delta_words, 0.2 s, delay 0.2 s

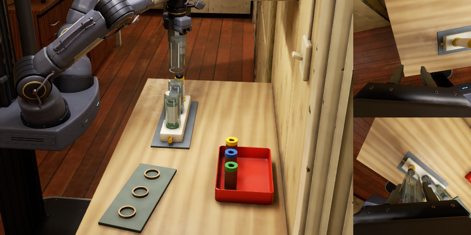R -6 586 1684, -1 100 0, 59 0 -81, 55. L 9 628 1919, 0 100 0, -39 0 -92, 46. Base. Camera 839, -1 46 89, 100 1 0

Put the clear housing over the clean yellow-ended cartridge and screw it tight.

R right 9 down 9 away 9 ccw 1 close 10 L near 1 tipaway 0 B500500500
